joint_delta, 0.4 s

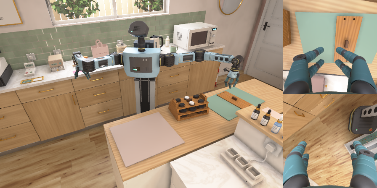R joints 98 26 85 116 83 88 -52, 77 -590 182, 0 0 -100, 0 100 0, 112, tips 19 -66 131, 19 66 131, -19 66 131, -19 -66 131. L joints 87 117 -83 64 -91 95 76, 131 754 187, 0 0 -100, -63 78 0, 29, tips 19 23 131, 19 -23 131, -19 -23 131, -19 23 131. Torso joints 686. Base. Camera 1450 234 916, -83 -15 -54, -15 99 -4

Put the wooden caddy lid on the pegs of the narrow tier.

R500501501497500500502500 L500502501505499501503499t500500500i500500500m500499500r500500500 B459565500
